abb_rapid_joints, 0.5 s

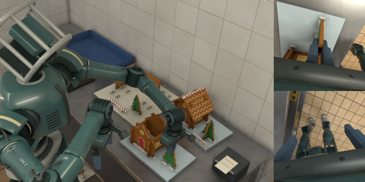R joints 104 38 -83 123 -72 97 -93, 336 -108 1170, 0 0 -100, 0 -100 0, 110. L joints 74 27 -80 73 -104 88 13, 549 150 969, 0 0 -100, -54 -84 0, 8. Torso joints 495. Base. Camera 634 -852 2061, -19 77 -61, 97 26 2
T_ROB_R: MoveAbsJ [104.2,37.9,-83.0,122.6,-72.0,96.8,-93.4], vmax, fine, tool0;
T_ROB_R: g_MoveTo 110.0;
T_ROB_L: MoveAbsJ [73.5,26.5,-80.1,72.9,-104.5,88.0,12.9], vmax, fine, tool0;
T_ROB_L: g_MoveTo 7.9;
Set_torso [495.5];
Set_base [0.0,0.0,0.0];

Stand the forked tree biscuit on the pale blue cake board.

T_ROB_L: MoveAbsJ [73.1,26.4,-80.2,72.5,-104.7,87.5,13.1], vmax, fine, tool0;
T_ROB_L: g_MoveTo 7.8;
Set_base [0.1,0.0,0.0];
